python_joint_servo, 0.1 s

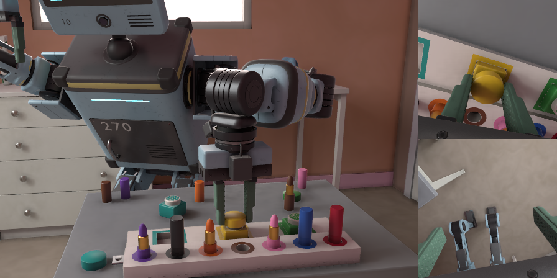R joints 163 34 -78 96 -57 115 -108, 454 -166 302, 0 0 -100, 0 -100 0, 110. L joints 133 54 -85 83 -89 98 54, 606 384 51, 0 0 -100, -43 90 0, 37. Torso joints 187. Base. Camera 1234 485 346, -94 -22 -25, -22 98 -1
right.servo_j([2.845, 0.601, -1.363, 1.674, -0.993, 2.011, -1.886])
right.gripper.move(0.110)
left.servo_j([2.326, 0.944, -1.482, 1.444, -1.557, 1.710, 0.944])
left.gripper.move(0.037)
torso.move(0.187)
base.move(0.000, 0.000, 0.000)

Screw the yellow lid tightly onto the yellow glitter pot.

right.servo_j([2.845, 0.601, -1.363, 1.672, -0.994, 2.012, -1.886])
left.servo_j([2.309, 0.946, -1.465, 1.447, -1.567, 1.710, 0.448])
left.gripper.move(0.027)
